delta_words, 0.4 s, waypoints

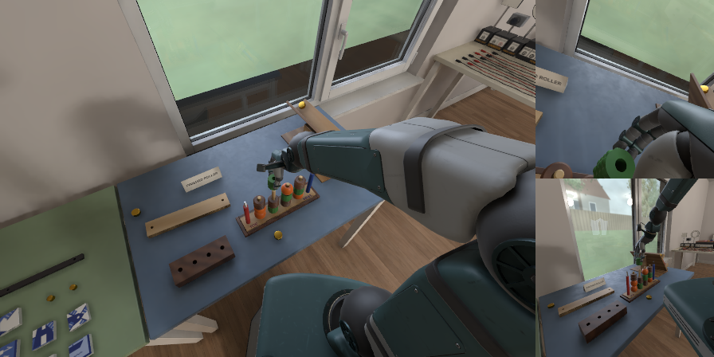R 21 545 389, -16 98 -15, -9 13 99, 31, tips 14 23 124, 24 70 125, 7 69 125. Base. Camera 1530, 0 81 59, 100 0 0

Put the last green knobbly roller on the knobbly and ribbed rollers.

R right 1 down 30 tipaway 0 close 15t503519496i499491498m500490497 B500500500
